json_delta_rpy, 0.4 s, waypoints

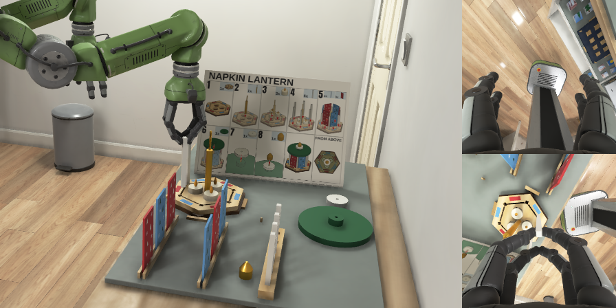R 473 -215 193, -1 -1 -100, -98 21 1, 4, tips 18 -10 146, 18 10 146, -18 5 145, -18 -5 145. L 346 171 221, 0 0 -100, 20 -98 0, 126, tips 18 74 147, 18 -74 147, -18 -74 147, -18 74 147. Base. Camera -70 -1344 657, 48 79 -37, 87 -49 7

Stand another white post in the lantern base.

{"right": {"position": {"x": 2.1, "y": 20.6, "z": -20.9}, "rotation": {"roll": 0.2, "pitch": -0.5, "yaw": 2.5}, "grip": 0.00, "thumb": {"thumb_x": 0.0, "thumb_y": 17.1, "thumb_z": -8.7}, "index": {"index_x": 0.0, "index_y": -24.7, "index_z": -12.8}, "middle": {"middle_x": 0.0, "middle_y": -22.1, "middle_z": -13.2}, "ring": {"ring_x": 0.0, "ring_y": 22.1, "ring_z": -13.2}}, "left": {"position": {"x": -0.5, "y": 0.1, "z": 0.0}}, "base": {"forward": 0.1, "left": 0.0, "turn_left": 0.0}}
